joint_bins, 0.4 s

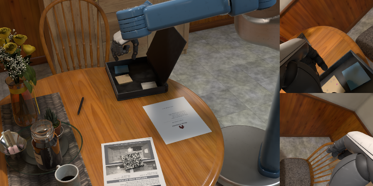R joints 84 17 -59 84 47 -99 52, 861 -10 500, 0 0 -100, 100 0 0, 136, tips 21 -15 175, 30 148 177, 6 149 178, -18 150 173, -40 147 146. L joints 80 36 -105 113 40 -90 116, 690 146 121, 0 1 -100, -85 -52 0, 43, tips 21 -22 176, 21 -110 178, 9 -62 106, -14 -57 93, -30 -55 85. Torso joints 437. Camera -16 1580 1022, 33 -75 -58, -92 -39 -2

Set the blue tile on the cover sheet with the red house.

128 128 128 128 128 128 128 255 128 128 128 128 128 128 128 128 128 128 128 128 128 128 128 120 105 126 102 125 136 127 80 128 128 128 128 128 128 128 128 128 128 128 128 128 128 128 128
